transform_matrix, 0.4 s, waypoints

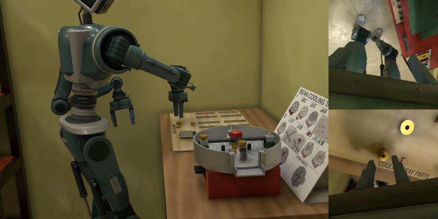R 482 32 62, 0 -1 -100, 0 -100 1, 34. L 227 156 37, 0 -24 -97, 44 -87 22, 110. Base. Camera -527 -1516 549, 50 83 -24, 85 -52 -5
right matrix: 1.000 0.000 -0.001 0.482 0.000 -1.000 -0.007 0.032 -0.001 0.007 -1.000 0.062; gripper: 0.034
left matrix: 0.899 0.439 0.001 0.227 0.426 -0.873 -0.239 0.156 -0.104 0.215 -0.971 0.037; gripper: 0.110
base: 0.000 0.000 0.000

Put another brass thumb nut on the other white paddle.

right matrix: 1.000 -0.001 0.000 0.481 -0.001 -1.000 -0.006 0.032 0.000 0.006 -1.000 0.025
